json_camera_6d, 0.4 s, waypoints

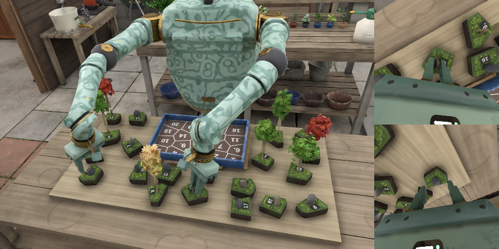R -325 129 988, -12 68 73, -62 52 -59, 52. L 27 197 923, -13 86 49, -58 -47 67, 15. Base. Camera 794, -9 -78 -62
{"right": {"position": [-0.325, 0.129, 0.988], "rotation": [0.773, 0.525, -0.356, -0.622, 0.518, -0.587], "gripper": 0.052}, "left": {"position": [0.027, 0.197, 0.923], "rotation": [-0.804, 0.204, -0.559, -0.581, -0.467, 0.666], "gripper": 0.015}, "base": [0.000, 0.000, 0.000]}

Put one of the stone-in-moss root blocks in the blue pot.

{"right": {"position": [-0.326, 0.129, 0.988], "rotation": [0.773, 0.525, -0.356, -0.622, 0.518, -0.587], "gripper": 0.052}, "left": {"position": [0.026, 0.188, 0.916], "rotation": [-0.804, 0.203, -0.559, -0.582, -0.465, 0.667], "gripper": 0.000}, "base": [0.000, 0.000, 0.000]}
